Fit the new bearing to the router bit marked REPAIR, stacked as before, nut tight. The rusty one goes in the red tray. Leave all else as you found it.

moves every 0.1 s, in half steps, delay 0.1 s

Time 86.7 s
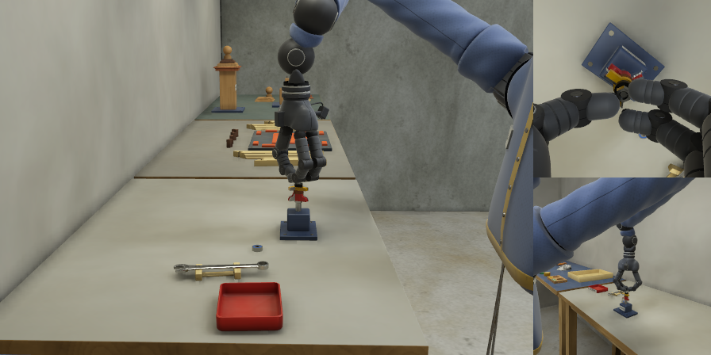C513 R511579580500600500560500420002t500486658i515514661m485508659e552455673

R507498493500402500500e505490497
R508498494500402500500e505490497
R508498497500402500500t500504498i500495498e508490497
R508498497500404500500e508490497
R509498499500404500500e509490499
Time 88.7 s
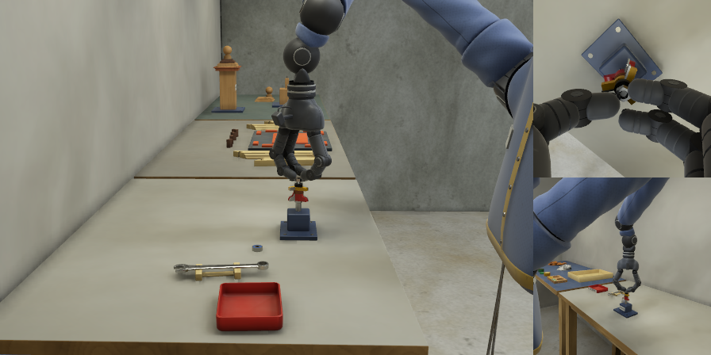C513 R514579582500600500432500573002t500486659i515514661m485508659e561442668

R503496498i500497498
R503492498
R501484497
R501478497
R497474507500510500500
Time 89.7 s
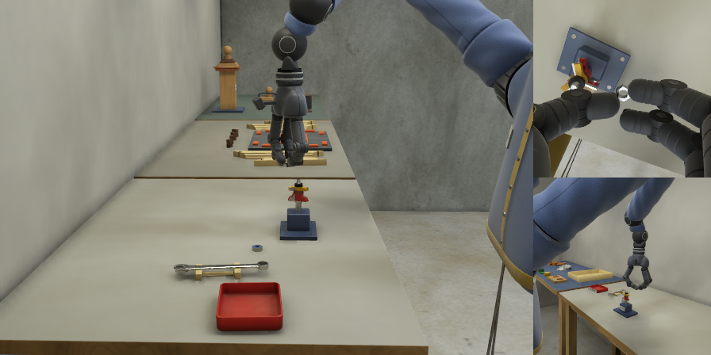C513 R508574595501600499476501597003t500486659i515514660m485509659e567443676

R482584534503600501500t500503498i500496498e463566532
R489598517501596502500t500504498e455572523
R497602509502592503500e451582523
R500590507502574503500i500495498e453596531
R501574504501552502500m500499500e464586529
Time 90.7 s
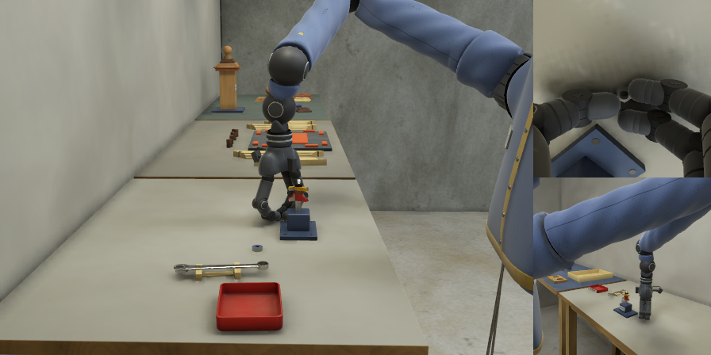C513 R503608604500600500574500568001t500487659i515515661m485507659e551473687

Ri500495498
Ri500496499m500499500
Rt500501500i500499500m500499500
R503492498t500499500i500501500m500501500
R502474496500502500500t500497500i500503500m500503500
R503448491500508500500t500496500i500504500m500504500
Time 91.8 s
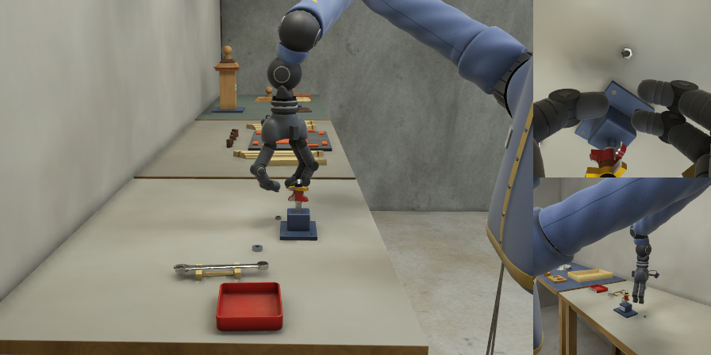C513 R506586597499600500589501545023t500476659i515523660m485521660e558461685

R533450413499552498500m500501500e481474453
R527498429500536500500
R518530455500520500500
R511542481499508498500
R506532494
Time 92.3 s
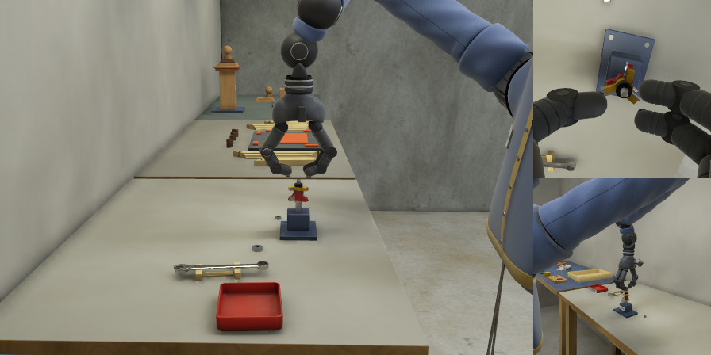C513 R513577579500600501600500509025t500475659i515524660m485523660e553455674

R503516498
R502502496500500500500
hold
hold
hold
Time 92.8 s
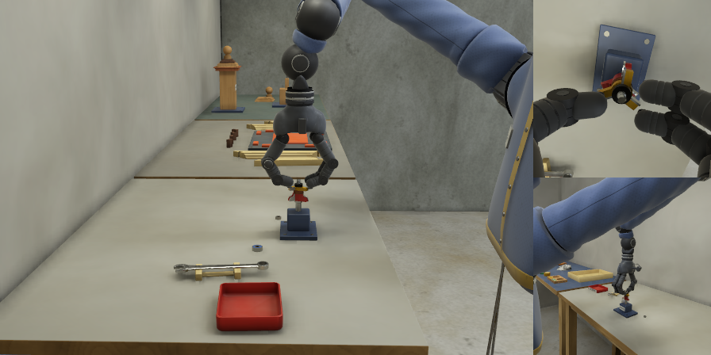C513 R513582579500600500600500508025t500475659i515524660m485523660e550458674

Rt500501500i500499500m500499500
Rt500506500i500495500m500495500
R503496498
Ri500495500m500495500
Rt500503500i500495500m500495500
Rt500503500i500495500m500495500
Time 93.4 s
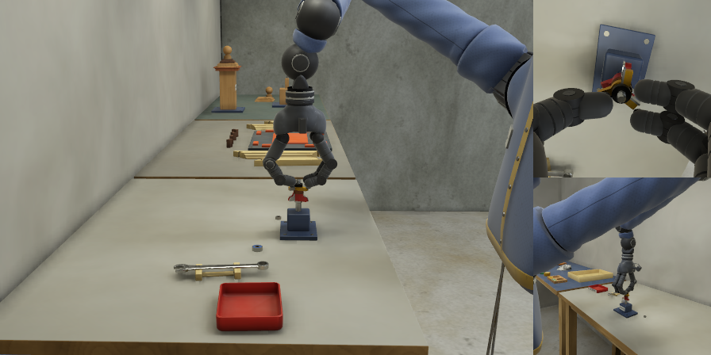C513 R513582579500600500600500508015t500481659i515519660m485518660e551458674

Rt500503500i500495500m500495500
Rt500504500i500495500m500495500
Rt500499499i500495500m500495500
Ri500500499m500495500
Rt500501499i500499499m500500499
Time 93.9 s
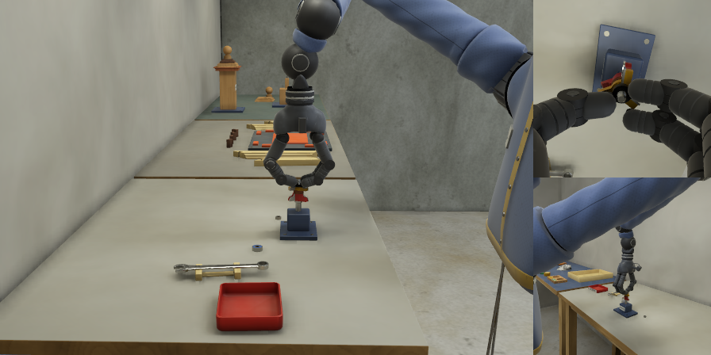C513 R513582579500600500600500508007t500482659i515514661m485510660e551458674

R501498497t500505498i500498498m500500499
Rt500506498i500496499m500499499
Rt500505498i500496498
Ri500495498
hold
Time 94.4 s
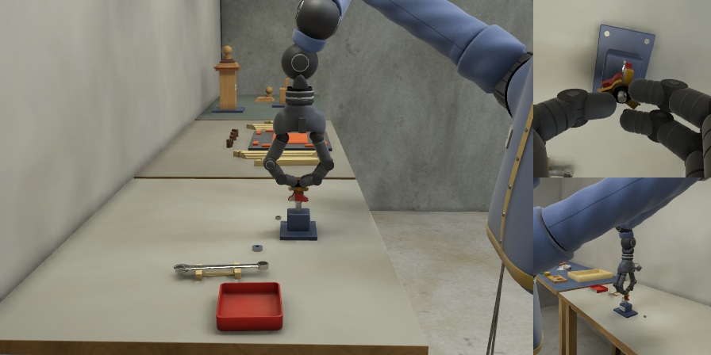C513 R513582579500600500600500508006t500483659i515515661m485509659e551458674

R502494499
R502488499
R502480496
R502474496
R502470499
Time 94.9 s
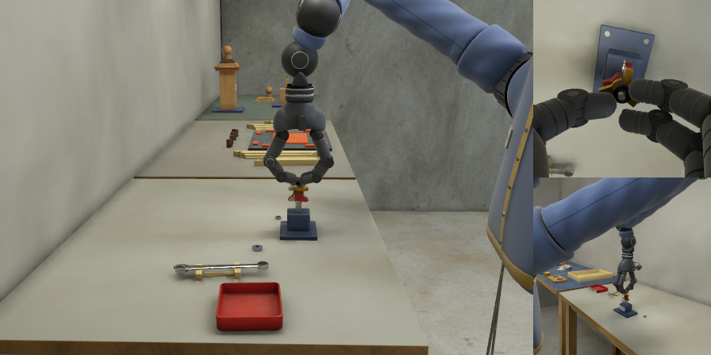C513 R513580579500600500600500508005t500483659i515515661m485508659e551457674

R503472493e512486499
R506476470500494500500e498484479
R508488444500488500500e481488460
R511534430502480499500e452512446
R512582427500474500500e430538438
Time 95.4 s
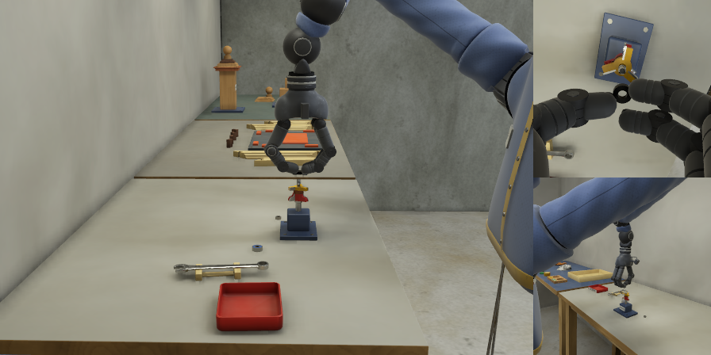C513 R514574573500600500599500512005t500483659i515515661m485508659e552452669

R511606430500474500500e423554438
R511608437498474501500e426560439
R512594449498478501500
R511576462498484501500
R507556478498492501500
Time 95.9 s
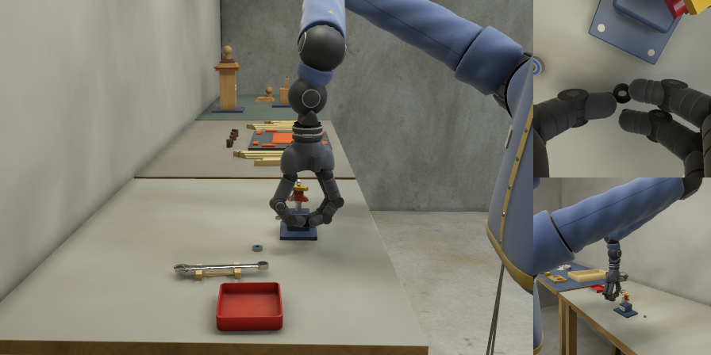C513 R517599556501600501594499535005t500483659i515515661m485508659e533464651

R502536492
R502518499
hold
hold
Rt500503499i500496498
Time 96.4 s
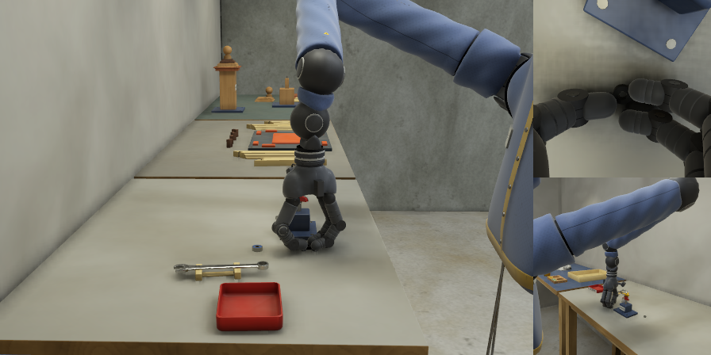C513 R517608553500600500593500538005t500483659i515515661m485508659e528471648

R502494499t500501500i500498500
R502478499500498500500t500499500i500501500m500501500
R501460502500492500500t500498500i500502500m500503500e520472508
R498432516500474500500t500496500i500504500m500504500e539450522
R497410531500454500500t500490500i500510500m500514501
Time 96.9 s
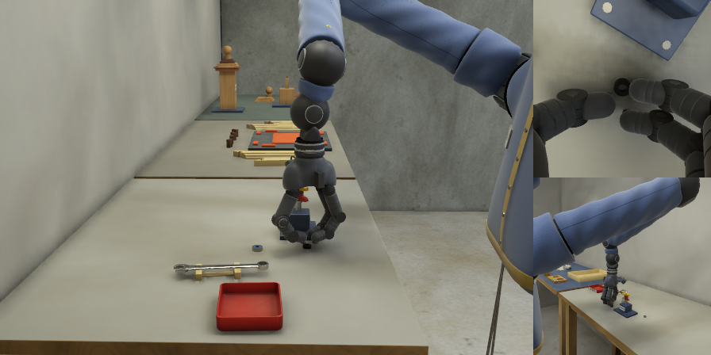C513 R517603554500600500590500543008t500482659i515516661m485510659e530468649

R496396541500440500500i500510499m500515501
R493394548502432499500i500507499e574434550
R490404557502428499500e576442553
R488422568502426499500e573458562
R489464574501436497500m500501500e554484560
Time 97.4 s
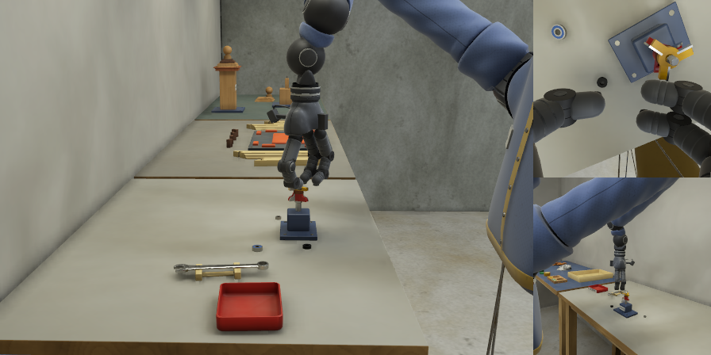C513 R515576568500600500550500586030t500473659i515526660m485525660e548450662

R490502572501450497500e535504553
R494530542502472499500
R499540513501490502500
R502538499
R503528498
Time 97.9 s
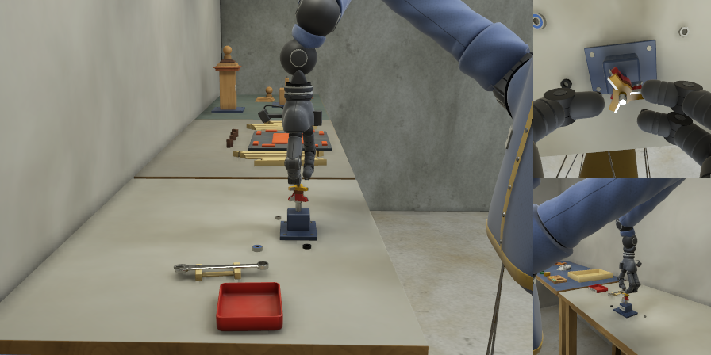C513 R513581580500600500521500598030t500473659i515526660m485525660e555451672

R503514498
hold
hold
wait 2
R501498497
R499498496
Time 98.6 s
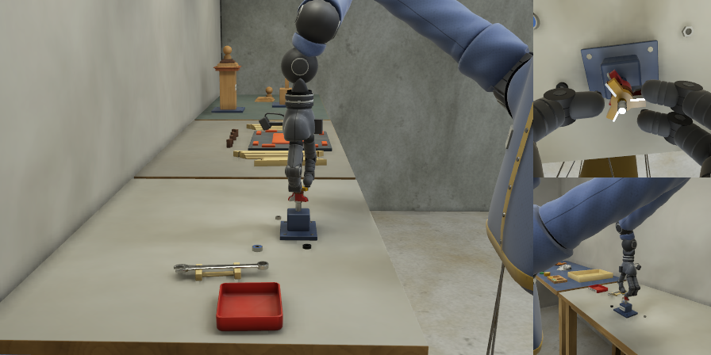C513 R513584581500600500522500598030t500473659i515526660m485525660e553453672

hold
hold
hold
R502496499500502500500t500506500i500495500m500495500
R502496499500504500500
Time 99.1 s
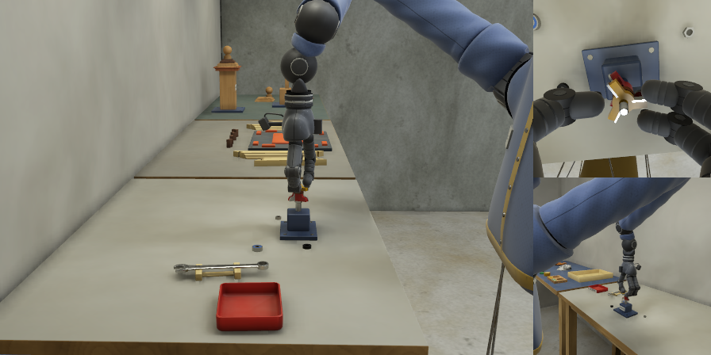C513 R513584580500600500522500598030t500473659i515526660m485525660e553453672

Ri500495500m500495500
Rt500503500i500495500m500495500
Rt500502500i500495500m500495500
Rt500503499i500495500m500495500
Rt500504499i500495500m500495500
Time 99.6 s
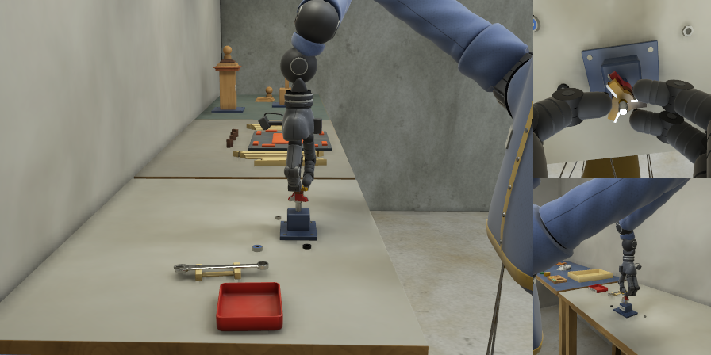C513 R513583580500600500524500597015t500480659i515518660m485517660e553454672

Rt500504500i500495500m500495500
Rt500504500i500495500m500495500
Rt500498500i500495500m500495500
Rt500500499i500499500m500499500
R501498497t500502499i500499499m500498499
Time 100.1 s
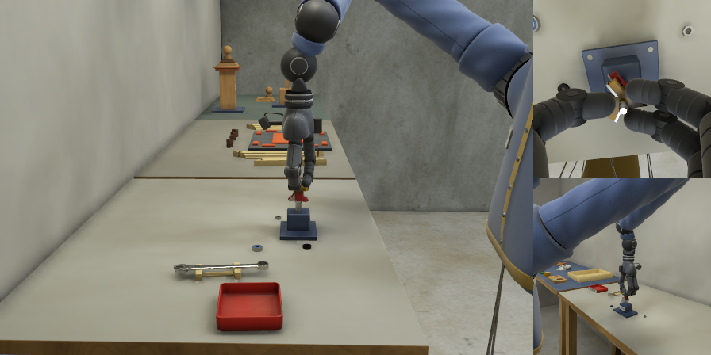C513 R513583580500600500524500597008t500481659i515512661m485512661e553453672

Rt500505498i500499499m500498498
hold
Rt500505498i500497499m500496498
hold
Rt500503499i500498499m500496498
R502494499
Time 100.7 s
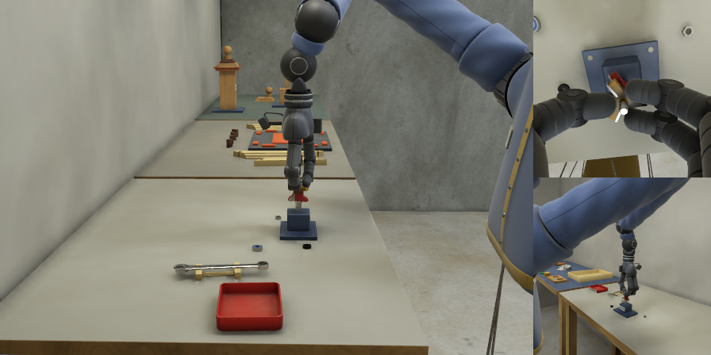C513 R513583580500600500524500597006t500483659i515512660m485513661e553453672

R502488499
R502476496
R502466496
R501464497e516480499
R496464498
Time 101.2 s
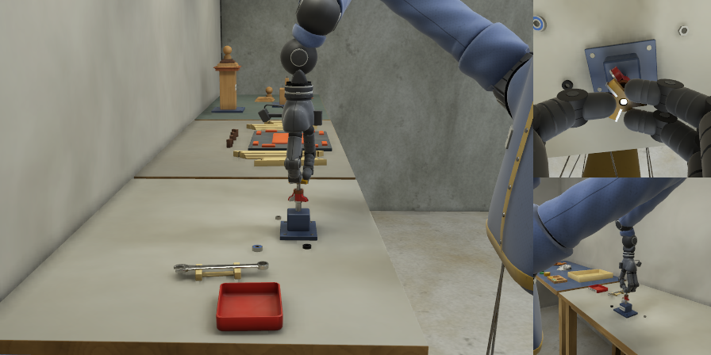C513 R513578580500600500524500597006t500483659i515511660m485513661e555452673

R473468499502496499500
R448480501502490499500
R432526502500482500500
R432576502500476500500e449544481
R442608503500474500500m500496497e438558479
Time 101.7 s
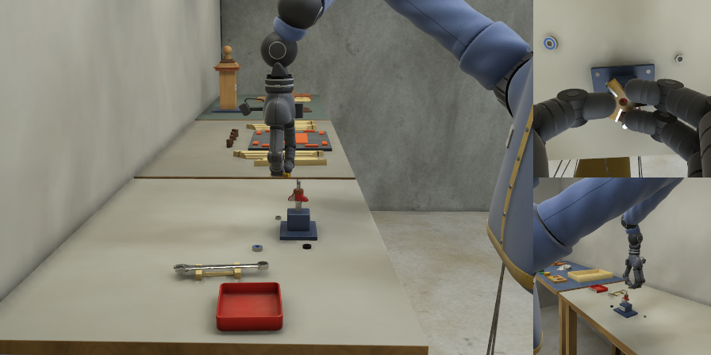C513 R501578581501600500514500599006t500483659i515511660m485513661e554450670

R454612499499476503500t500504498e440564482
R468602499499482503500m500495497e450560490
R480584499499486503500
R490558499
R499536498
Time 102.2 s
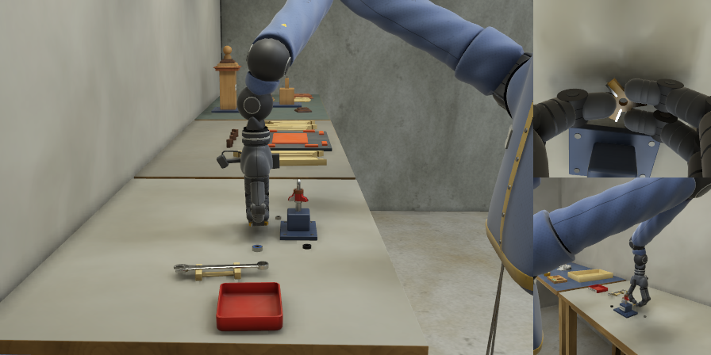C513 R490605581501600500496500600006t500483659i515511660m485513661e539464664

R502516499
R503502498501500502500
Rt500503499m500496498
Rm500495498
Rm500496498
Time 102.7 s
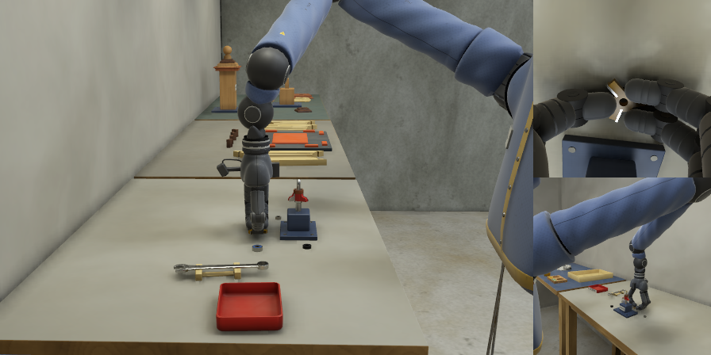C513 R490608581500600500496500600006t500483659i515511660m485513660e537468664

Rt500501500i500499500m500499500
R502496499t500499500i500501500m500501500
R502478499500502500500t500498500i500502500m500502500
R505456497500512500500t500496500i500504500m500504500
R512426497500546500500t500494500i500508500m500507500e523488523
R521404496501578502500t500494500i500510500m500509500
R524400496501590502500
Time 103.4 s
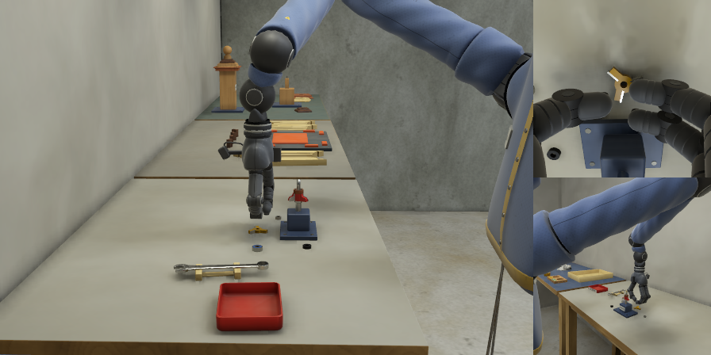C513 R492596582500600500520500598017t500478659i515517660m485518661e541465667

R524402496502592499500
R530414495501594497500e530474516
R544436495500590500500e528480520
R559458495502586499500e524492525
R566482495502578499500e515504523
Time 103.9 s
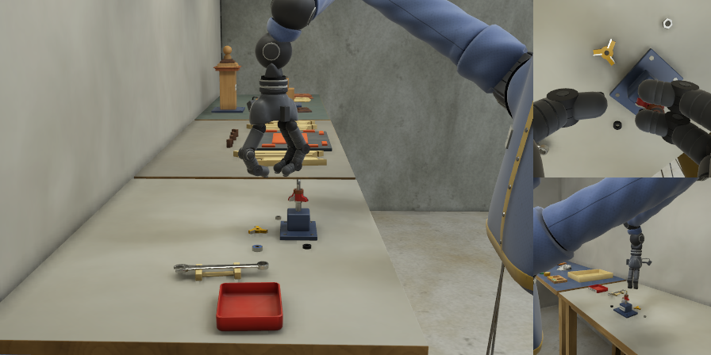C513 R501575581499600500586501550025t500475659i515523660m485524661e550457673

R566508495502570499500e505516523
R550530496499548498500e495524518
R524544496499522498500
R505546497
R501540497
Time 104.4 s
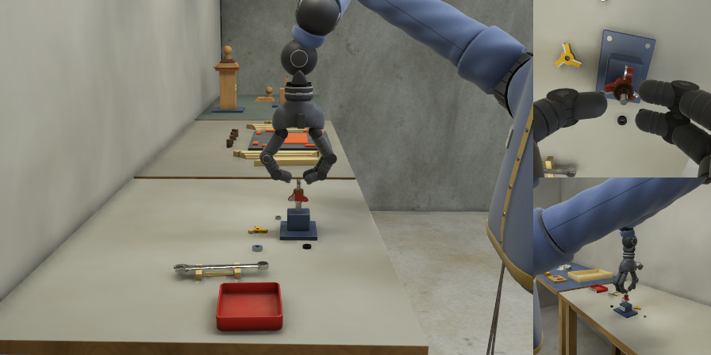C513 R513581581500600500600500508025t500475659i515523660m485524661e551461677

R502522499
hold
R503498498
hold
Rt500503500i500499500m500498499
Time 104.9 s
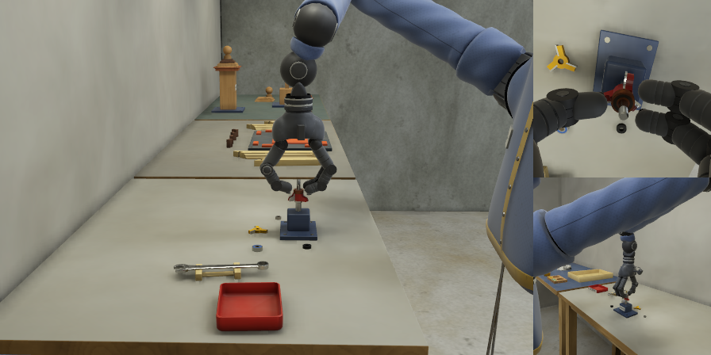C513 R513586581500600500600500508025t500475659i515523660m485524661e548464677

Rt500507500i500495500m500494499
R502496499
Ri500495500m500495500
Rt500503500i500495500m500495500
Rt500497500i500495500m500495500
Ri500495500m500495500
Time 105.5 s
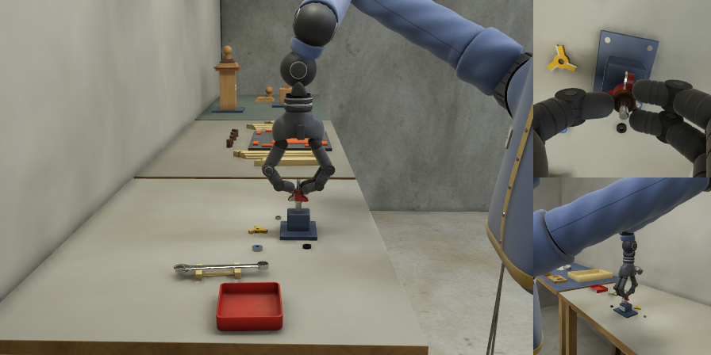C513 R513585581500600500600500508013t500482659i515517660m485517660e548464677

Ri500495500m500501500
Ri500495500m500502500
Rt500502499i500500499m500499499
Rt500505499i500499499m500496499
Rt500505498i500499498m500495498
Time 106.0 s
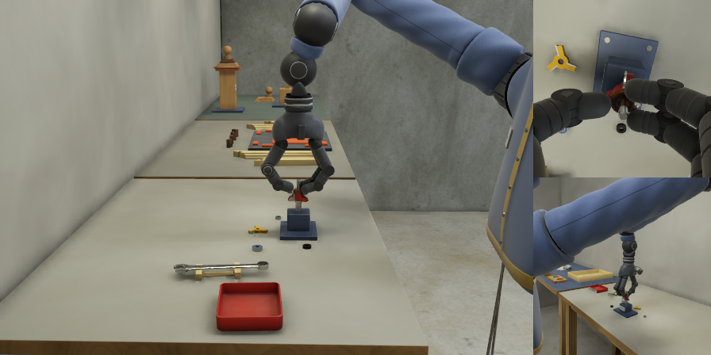C513 R513585581500600500600500508011t500479658i515512660m485515660e548464677

Rt500503499m500496499
Ri500498499m500497499
hold
hold
R502494499
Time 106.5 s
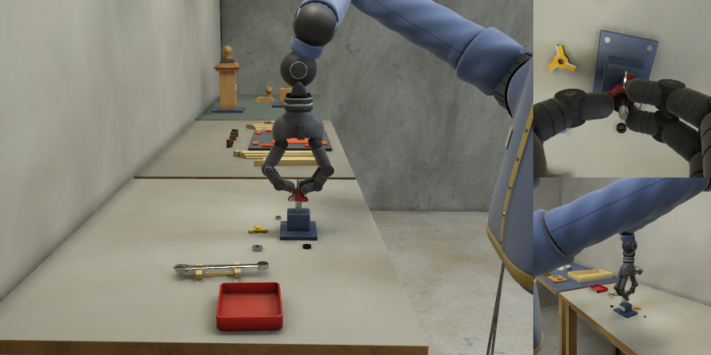C513 R513585581500600500600500508009t500481658i515513660m485514660e548464677

R502490499
R501482497
R502474496
R502470496m500496498
R501468497e513482498
